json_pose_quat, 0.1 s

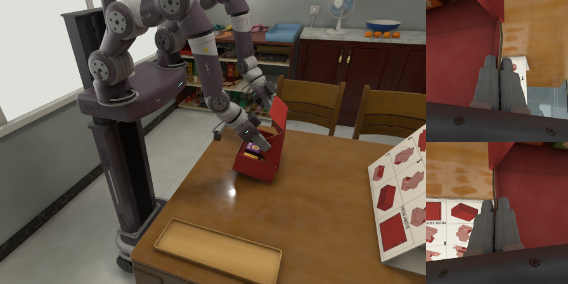R 538 -113 952, 61 29 -74, -45 89 -3, 6. L 534 117 955, 63 -27 -73, 43 90 4, 6. Base. Camera 660 -858 1432, -32 79 -53, 93 36 -3
{"right": {"position": [0.538, -0.113, 0.952], "rotation": [0.357, -0.223, 0.904, 0.070], "gripper": 0.006}, "left": {"position": [0.534, 0.117, 0.955], "rotation": [0.361, 0.214, 0.906, -0.061], "gripper": 0.006}, "base": [0.000, 0.000, 0.000]}

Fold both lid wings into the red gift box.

{"right": {"position": [0.546, -0.103, 0.949], "rotation": [0.375, -0.145, 0.915, 0.045], "gripper": 0.000}, "left": {"position": [0.542, 0.107, 0.951], "rotation": [0.377, 0.137, 0.916, -0.033], "gripper": 0.000}}
